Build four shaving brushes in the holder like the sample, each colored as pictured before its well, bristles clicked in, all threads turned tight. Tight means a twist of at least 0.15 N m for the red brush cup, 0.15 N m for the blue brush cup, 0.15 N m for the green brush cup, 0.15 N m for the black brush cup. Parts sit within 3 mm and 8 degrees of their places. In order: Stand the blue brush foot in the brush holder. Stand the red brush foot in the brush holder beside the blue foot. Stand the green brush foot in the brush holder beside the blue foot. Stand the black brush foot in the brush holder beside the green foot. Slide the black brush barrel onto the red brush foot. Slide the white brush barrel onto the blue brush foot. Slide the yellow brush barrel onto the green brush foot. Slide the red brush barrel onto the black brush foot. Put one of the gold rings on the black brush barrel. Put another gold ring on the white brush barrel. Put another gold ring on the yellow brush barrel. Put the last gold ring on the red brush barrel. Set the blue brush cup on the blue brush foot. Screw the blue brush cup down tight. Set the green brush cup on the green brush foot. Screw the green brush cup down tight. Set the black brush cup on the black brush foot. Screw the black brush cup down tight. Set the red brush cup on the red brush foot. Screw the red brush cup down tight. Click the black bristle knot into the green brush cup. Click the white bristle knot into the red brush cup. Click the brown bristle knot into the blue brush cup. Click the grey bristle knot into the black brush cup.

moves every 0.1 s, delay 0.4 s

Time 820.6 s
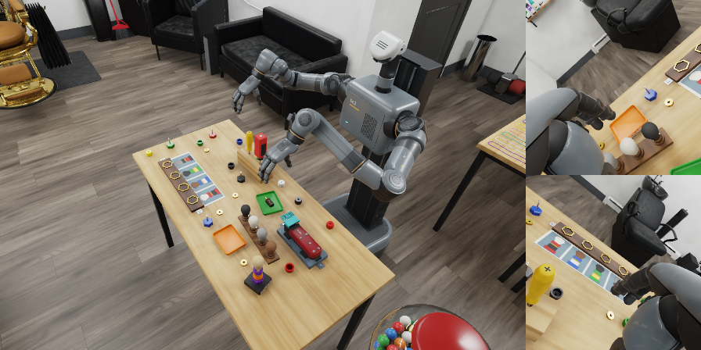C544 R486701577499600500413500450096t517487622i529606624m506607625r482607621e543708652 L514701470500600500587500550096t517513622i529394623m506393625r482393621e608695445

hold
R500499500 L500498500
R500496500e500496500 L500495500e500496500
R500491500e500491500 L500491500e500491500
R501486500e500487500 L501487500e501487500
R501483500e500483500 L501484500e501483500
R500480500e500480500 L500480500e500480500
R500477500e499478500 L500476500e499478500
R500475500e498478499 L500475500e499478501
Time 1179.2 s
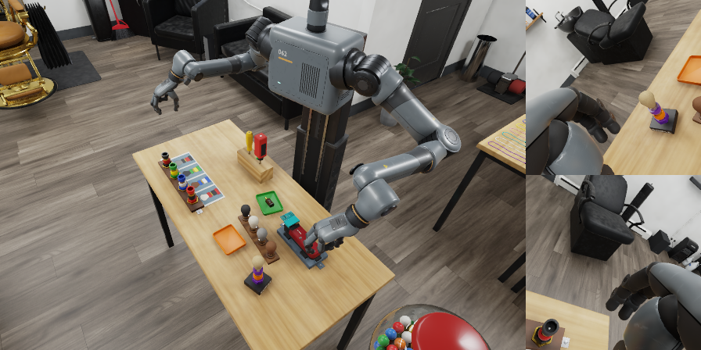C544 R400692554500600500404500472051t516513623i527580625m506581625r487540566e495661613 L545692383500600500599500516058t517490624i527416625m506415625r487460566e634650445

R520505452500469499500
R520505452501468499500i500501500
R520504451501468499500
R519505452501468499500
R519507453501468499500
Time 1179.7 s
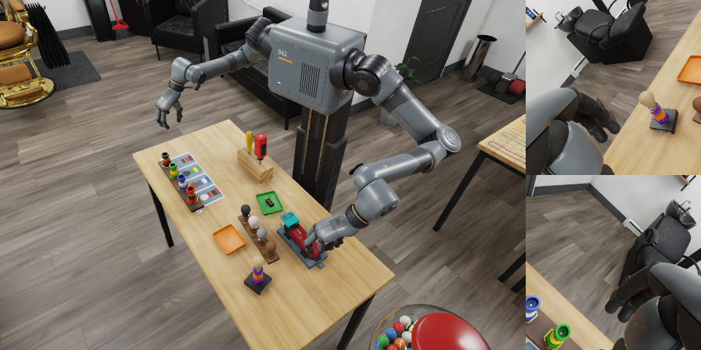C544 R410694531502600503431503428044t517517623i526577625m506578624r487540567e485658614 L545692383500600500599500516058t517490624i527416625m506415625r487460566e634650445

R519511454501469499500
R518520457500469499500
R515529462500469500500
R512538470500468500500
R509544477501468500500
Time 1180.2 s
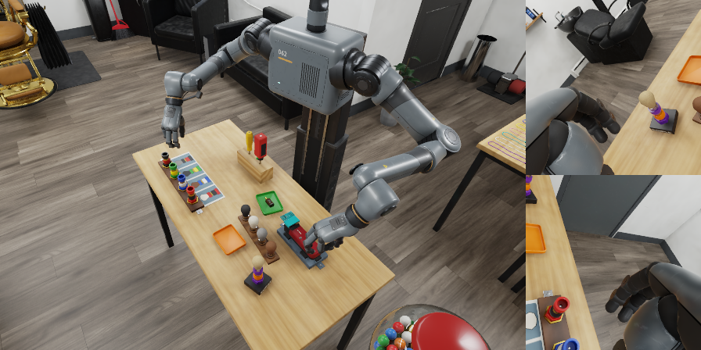C544 R419697508501600506477506403046t517516623i526578625m506578624r487540567e463655606 L545692383500600500599500516058t517490624i527416625m506415625r487460566e634650445

R506548484501468501500
R504548490500470501500
R503542495500474501500
R501532498500479501500
R500518500500488501500
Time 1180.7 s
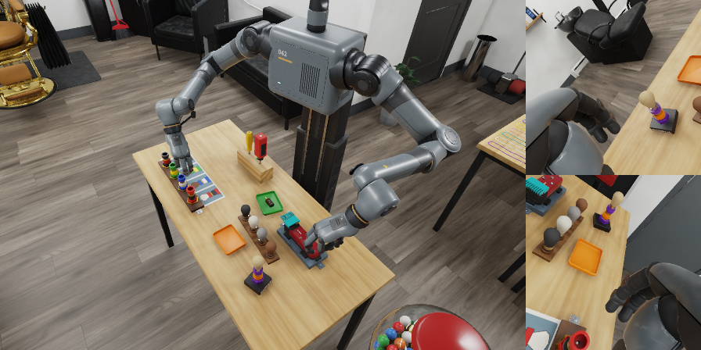C544 R428715487497600509541509409046t517516623i526578625m506578624r487540567e449658587 L545692383500600500599500516058t517490624i527416625m506415625r487460566e634650445

hold
hold
hold
R499503501
R499508501499500500500
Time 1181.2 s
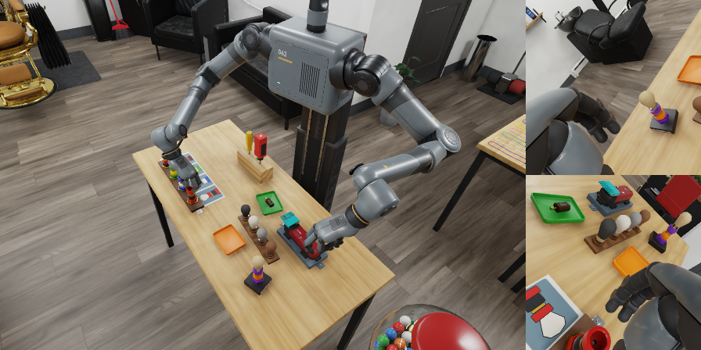C544 R429734484492599507575510434046t517516623i526578625m506578624r487540567e446663573 L545692383500600500599500516058t517490624i527416625m506415625r487460566e634650445

R500512500
R500515500
R500513500
R500509500
R500505500
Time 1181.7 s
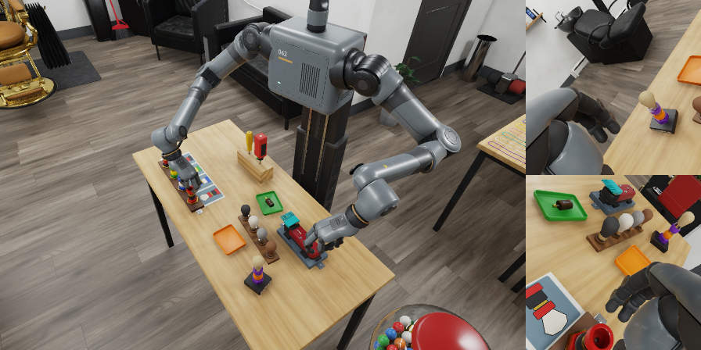C544 R429736484492599507575510435046t517516623i526578625m506578624r487540567e446663573 L545692383500600500599500516058t517490624i527416625m506415625r487460566e634650445

hold
hold
hold
R500500500500502500500t500505500i500495500m500496500
hold
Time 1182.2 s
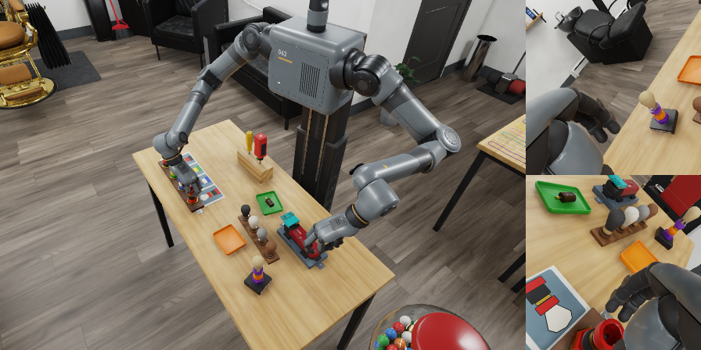C544 R429742484492599506575510435046t517516623i526578625m506578624r487540567e447665571 L545692383500600500599500516058t517490624i527416625m506415625r487460566e634650445

R500499500500502500500t500505500i500495500m500496500
Rt500504500i500495500m500496500
R500500500500501500500t500504500i500495500m500496500
Ri500495500m500496500
R500500500t500504500i500495500m500496500
R500500500500501500500t500499500i500495500m500496500
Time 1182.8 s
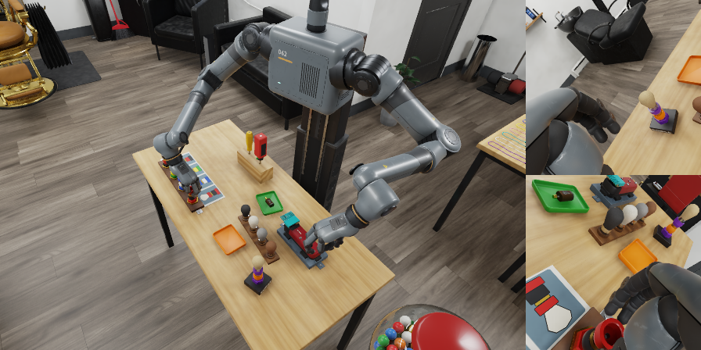C544 R429742484492599506574510433037t517520623i526573625m506574624r487540567e448665572 L545692383500600500599500516058t517490624i527416625m506415625r487460566e634650445

Ri500500499m500496500
R500500500500504500500i500501500m500496500
R499501500500520500500t500502500i500499500m500501500
R499502499500537500500t502521495i499490498m500493497r500500498e520510521
R499502500500547499500t503534489i499482495m500486494r500500497
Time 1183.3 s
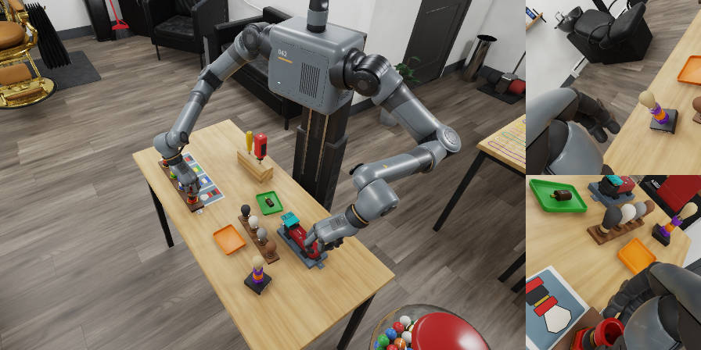C544 R429742484492599507573510432028t517523624i525567625m506568624r487540567e448665572 L545692383500600500599500516058t517490624i527416625m506415625r487460566e634650445

R499501500500551499500t506544480i498477491m500480490e537519520
R499501500500552500500t507546477i498475489m500477489r500500497
R498500500501552501500t508547476i498474489m500476488r500500497
R498500500501553500500t508546476r500500497
R498501500501553500500r500500497
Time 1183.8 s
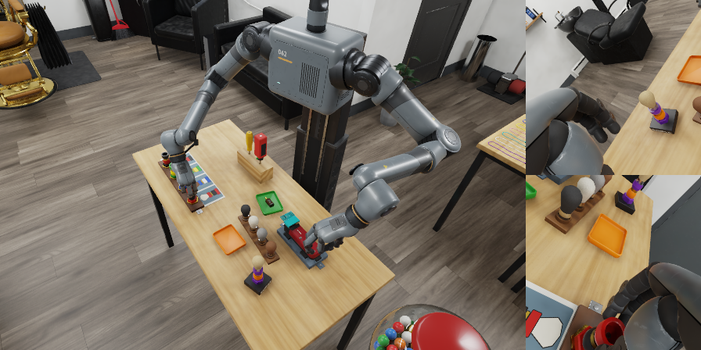C544 R429742484497599510534510406025t516525623i525566625m506566624r487540565e455669579 L545692383500600500599500516058t517490624i527416625m506415625r487460566e634650445

R499501501501553501500r500500497
R500501502501549501500e541515472
R500501502501531500500r500501498
Re503502495
R500500501501502500500
